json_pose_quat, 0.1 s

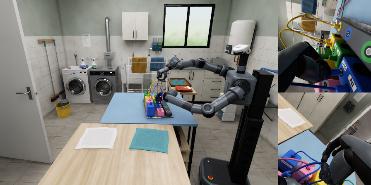R 711 85 325, 15 5 -99, 90 40 15, 0, tips 18 36 108, 24 51 110, 6 45 63, -14 43 56. L 734 51 106, 70 0 -71, -25 94 -25, 0, tips 15 -38 124, 24 -53 126, 6 -47 124, -13 -47 121. Base. Camera 458 1540 736, 28 -90 -34, -95 -30 0
{"right": {"position": [0.711, 0.085, 0.325], "rotation": [0.048, 0.543, 0.836, 0.061], "gripper": 0.000, "thumb": [0.018, 0.036, 0.108], "index": [0.024, 0.051, 0.110], "middle": [0.006, 0.045, 0.063], "ring": [-0.014, 0.043, 0.056]}, "left": {"position": [0.734, 0.051, 0.106], "rotation": [0.372, -0.166, 0.911, -0.069], "gripper": 0.000, "thumb": [0.015, -0.038, 0.124], "index": [0.024, -0.053, 0.126], "middle": [0.006, -0.047, 0.124], "ring": [-0.013, -0.047, 0.121]}, "base": [0.000, 0.000, 0.000]}

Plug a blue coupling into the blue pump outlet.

{"right": {"position": [0.714, 0.085, 0.323], "rotation": [0.047, 0.543, 0.836, 0.060], "thumb": [0.019, 0.048, 0.102], "index": [0.023, 0.039, 0.101], "ring": [-0.013, 0.043, 0.056]}, "left": {"position": [0.736, 0.053, 0.082], "rotation": [0.362, -0.163, 0.916, -0.058], "thumb": [0.017, -0.048, 0.122], "index": [0.023, -0.044, 0.123], "middle": [0.006, -0.046, 0.123]}}
